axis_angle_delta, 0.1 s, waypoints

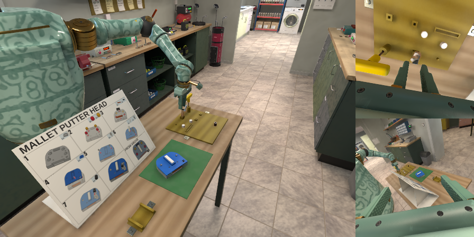R 347 -283 432, 23 94 -26, 95 -28 -14, 110. L 241 601 85, -6 -2 -100, 35 -94 0, 26. Base. Camera 939 -11 622, -64 53 -56, 65 76 -1

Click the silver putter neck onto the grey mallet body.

right position: 0.0 0.0 -0.1
left position: 0.0 0.0 -0.2; rotation: 0.93 -0.30 -0.22 0.1
base: 0.0 0.0 0.0
